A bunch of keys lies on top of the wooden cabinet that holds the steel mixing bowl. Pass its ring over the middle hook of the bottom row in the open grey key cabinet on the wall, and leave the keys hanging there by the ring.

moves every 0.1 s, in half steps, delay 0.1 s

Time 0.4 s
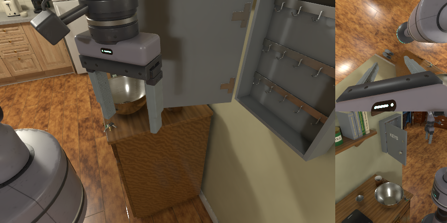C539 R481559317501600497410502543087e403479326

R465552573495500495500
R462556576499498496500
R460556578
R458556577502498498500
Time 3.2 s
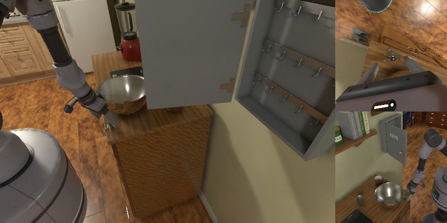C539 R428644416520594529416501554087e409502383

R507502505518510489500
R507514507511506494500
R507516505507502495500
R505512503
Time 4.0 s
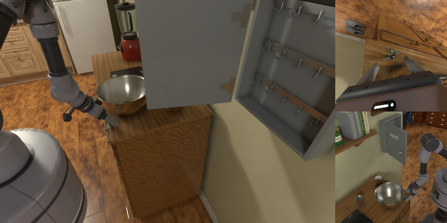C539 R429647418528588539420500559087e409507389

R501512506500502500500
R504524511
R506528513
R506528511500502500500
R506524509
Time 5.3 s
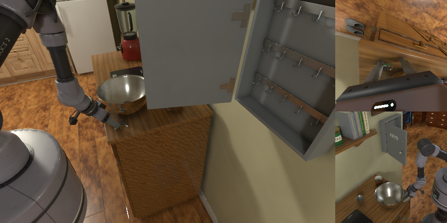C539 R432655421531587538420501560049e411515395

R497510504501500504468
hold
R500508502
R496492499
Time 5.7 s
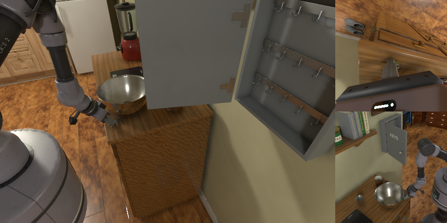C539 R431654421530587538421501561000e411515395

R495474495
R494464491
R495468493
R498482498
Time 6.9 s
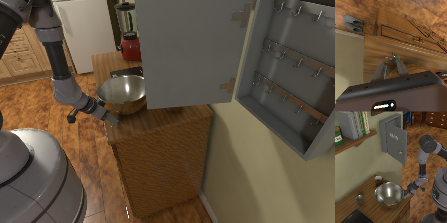C539 R435648419533584543421500561045e411510391

R539508489514504489534
R538508491515502487500
R537510497514502489500
R532512504512502490500
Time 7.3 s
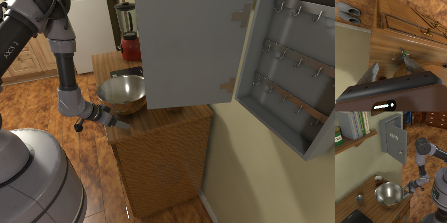C539 R443650417541576551422500563087e420518393

R522512513
R513512519
R506512513
R501512504
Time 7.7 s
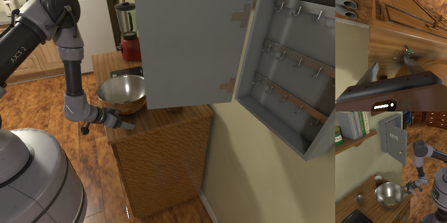C539 R448653420544572553423500564087e424524395

R496508497
R493508493
R490508490
R484508487
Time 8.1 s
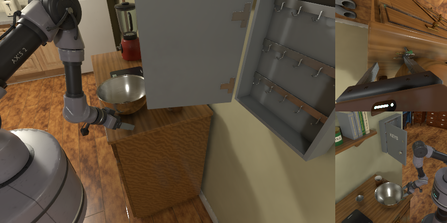C539 R447653419544572554423499564086e425526396

R481508484
R479504484
R481504484
R483504484
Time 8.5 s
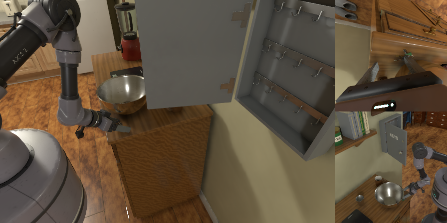C539 R443653416544572554423499564087e423527397

R486504487
R489502492
R495490497
R494476501498502500500
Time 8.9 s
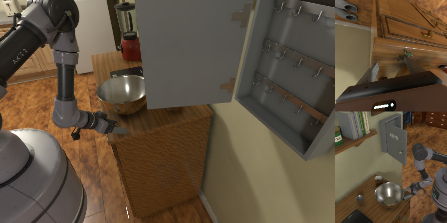C539 R440653414544572554423499564087e421528399

R482476507493506505500
R467484512488508510500
R458490514486510511500
R460494515486510511500
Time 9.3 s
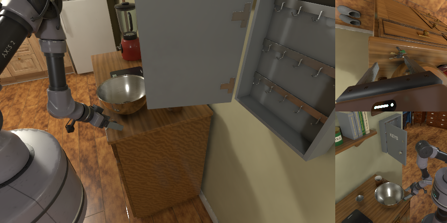C539 R435649416543577548426500567087e412519397

R467496514490508510500
R476496509492506509500
R487498504
R496500501
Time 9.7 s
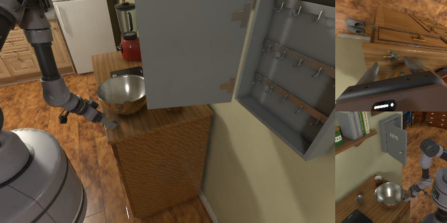C539 R429648418540582540430500571087e402512395

hold
R500500500
R502502500
R508508510502500498500
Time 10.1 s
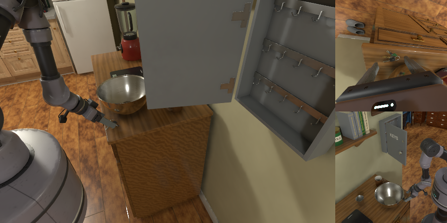C539 R428648418540583540430500571087e402512395

R517516518505498497500
R518522520505498495500
R517524520503498495500
R513520515
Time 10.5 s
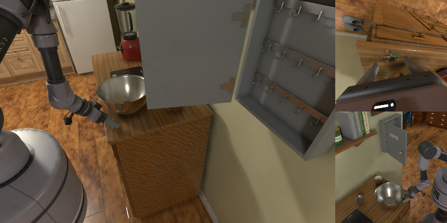C539 R432652422542580542429500571087e404516398

R510516510
R507512507
R504508503
R504506503
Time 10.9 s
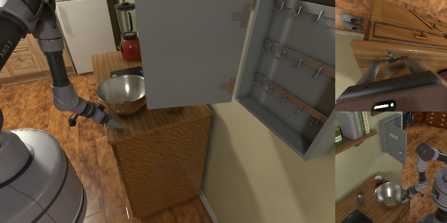C539 R434654424542580543429500570086e406520400

R504506503500500500495
hold
R504506503500500500495
R503506505500500500495
R501506504
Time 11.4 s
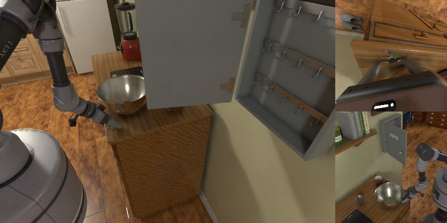C539 R434654424542580543429500570081e407521400

R501506504500500500495
hold
R504506503500502500495
hold
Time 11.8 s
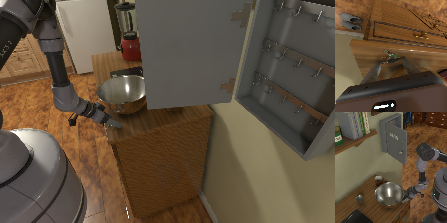C539 R434654424542580543429500570073e407521400

R504506501500500500495
hold
R502506500500500500495
R500504500500500500504
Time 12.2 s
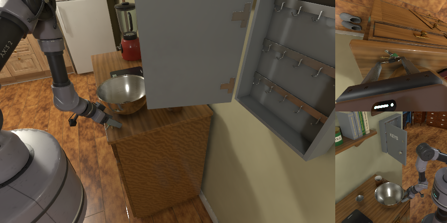C539 R434654424542580543429500570069e407521400

R495490495
R490472488
R489464486
R492470488
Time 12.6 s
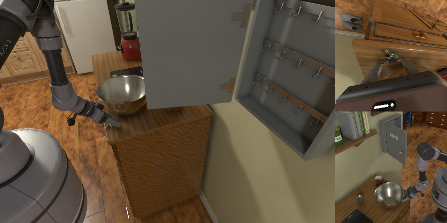C539 R433652423542580543429500570069e405518399

R497484495
hold
R500500500
hold
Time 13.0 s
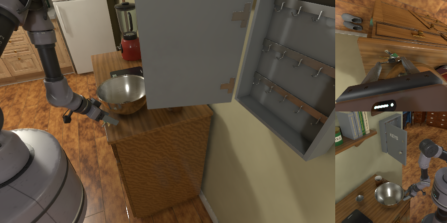C539 R432647421542580543429500570069e404513396

R500498498498502500500
R502492490495506497500
R503486482491512494500
R509492477487520493500
R514502472483528493500
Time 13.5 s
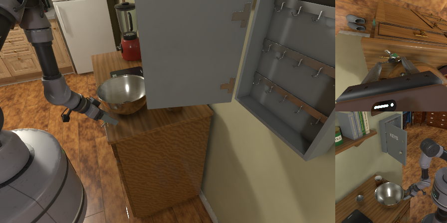C539 R432646419546580538432504573069e401511395

R519502467483532493500
R526496460487534493500
R539486449491536492500
R550476441494538491500
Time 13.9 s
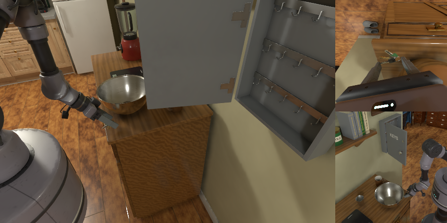C539 R437645412556581518451515586069e398511395

R559470430494538491500
R567468421494536489500
R570470414494534487500
R569474410494532487500
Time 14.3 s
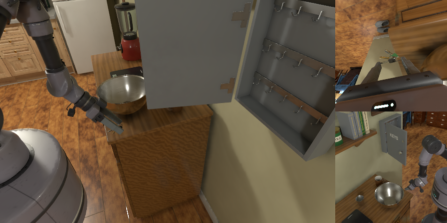C539 R449639397563578499477521595069e404507391

R563480407493532486500
R562484404493530486500
R560488402492528488500
R558494401494526489500
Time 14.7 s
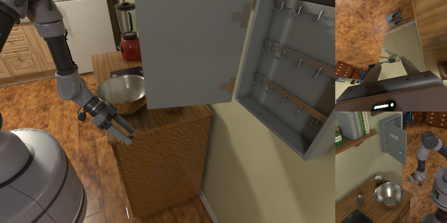C539 R464635377567572481501525597069e416506385

R556496401494524487500
R558496403496524487500
R565496409501522486500
R572494414503520482500
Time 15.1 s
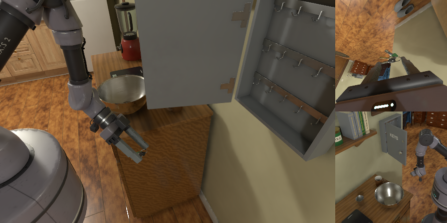C539 R477634356567566466521527594069e430509378

R578486426509518477500
R584478437513514474500
R592468447514510470500
R596460458516508469500
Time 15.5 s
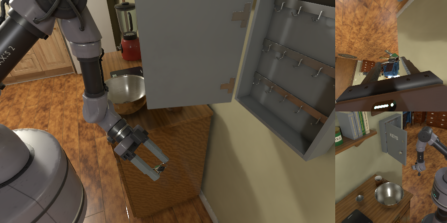C539 R494631339571559461537516591069e444512365

R596454470517504467500
R594448478517502465500
R591444485519500465500
R587440493519498465500
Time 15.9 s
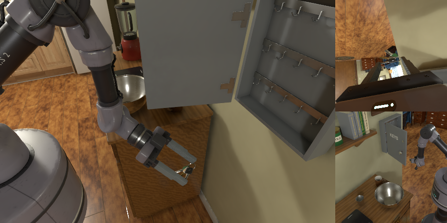C539 R515622332581545464543495590069e450512353

R584438500519498465500
R580438510519496467500
R576438519521494467500
R573438525521494467500
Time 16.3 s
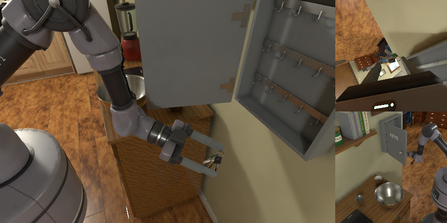C539 R534609332591529470538471588069e452512347

R569438532521492467500
R568438540522490470500
R567440544522488472500
R566440550522488472500
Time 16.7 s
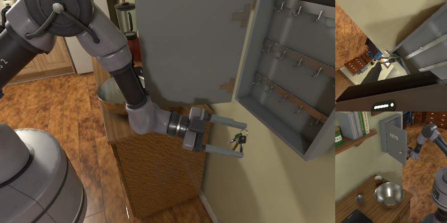C539 R549595338597511478525449583069e454514346

R563448553522488474500
R557458552519488477500
R545472540513492484500
R533488527508494491500
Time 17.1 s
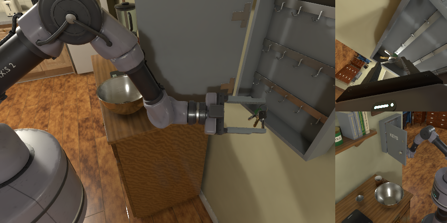C539 R563584349599495486507434575069e457519348

R521498516
R513500509
R505500503
hold
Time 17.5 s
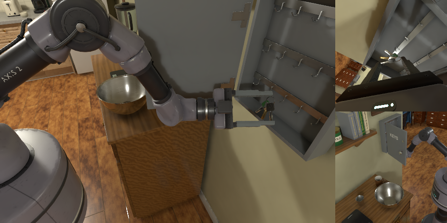C539 R569582353599492488503431572069e458522349

hold
R509502504496498497500
R517506505493496496500
R519508506493496496500
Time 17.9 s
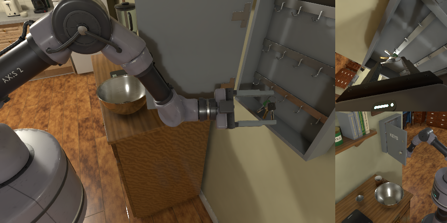C539 R570583354599491490501433574069e459523349

R517506507493496496500
R517504507494496499500
R517506507
R515508507498498500500
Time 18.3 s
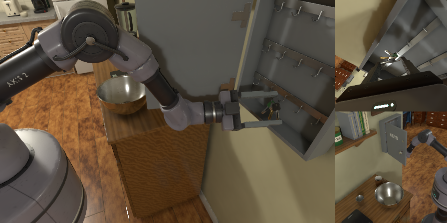C539 R574584355599489493498436577069e461527349

R513508507
R511510504
R507510504
R505510505
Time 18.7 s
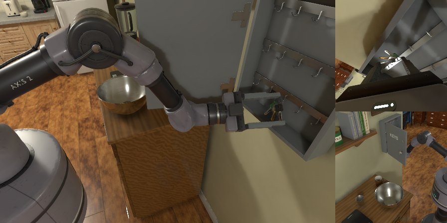C539 R577586357599488493498437578069e463531349

R505510505
R504508503
hold
hold
